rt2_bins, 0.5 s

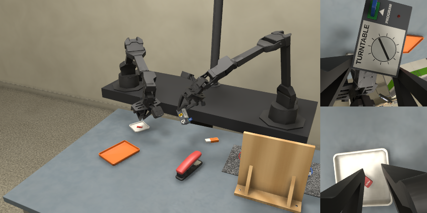R 401 -139 44, -8 -33 -94, -94 35 -4, 21. L 429 96 169, 33 -56 -76, 90 -7 44, 44. Camera 1488 631 773, -76 -47 -45, -51 86 -2

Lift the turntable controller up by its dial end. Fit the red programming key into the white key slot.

0 133 134 132 104 133 198 148 122 129 135 149 86 81 123
